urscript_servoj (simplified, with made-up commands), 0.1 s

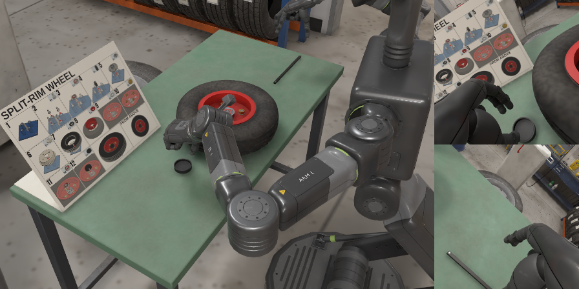R joints 136 100 -109 126 -99 78 -153, 369 -418 168, 0 1 -100, 100 0 0, 90, tips 15 -7 124, 24 97 127, 6 100 125, -10 41 66, -21 39 60. L joints 88 64 -84 121 57 -55 59, 493 196 91, 9 -20 -98, -98 17 -13, 35, tips 15 -22 124, 24 -72 126, 7 -72 125, -10 -40 66, -21 -39 59. Torso joints 243. Base. Camera 42 1039 940, 29 -69 -66, -92 -39 0
right: servoj([2.3784, 1.7517, -1.8980, 2.1981, -1.7271, 1.3679, -2.6754])
right: rq_move(16)
right: set_thumb([0.015, -0.007, 0.124])
right: set_index([0.024, 0.097, 0.127])
right: set_middle([0.006, 0.100, 0.125])
right: set_ring([-0.010, 0.041, 0.066])
right: set_little([-0.021, 0.039, 0.060])
left: servoj([1.5321, 1.1234, -1.4726, 2.1163, 0.9930, -0.9628, 1.0301])
left: rq_move(162)
left: set_thumb([0.015, -0.022, 0.124])
left: set_index([0.024, -0.072, 0.126])
left: set_middle([0.007, -0.072, 0.125])
left: set_ring([-0.010, -0.040, 0.066])
left: set_little([-0.021, -0.039, 0.059])
set_torso([0.243])
set_base([0.000, 0.000, 0.0000])

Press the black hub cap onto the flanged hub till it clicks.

right: servoj([2.3747, 1.7490, -1.8959, 2.2023, -1.7333, 1.3732, -2.6724])
right: rq_move(15)
right: set_index([0.024, 0.101, 0.125])
right: set_ring([-0.010, 0.041, 0.067])
left: servoj([1.5449, 1.0550, -1.4926, 2.0849, 0.9738, -1.0562, 1.0283])
left: rq_move(150)
left: set_thumb([0.015, -0.021, 0.124])
left: set_index([0.024, -0.073, 0.126])
left: set_middle([0.007, -0.073, 0.125])
left: set_ring([-0.010, -0.041, 0.066])
set_base([0.000, 0.000, -0.0002])
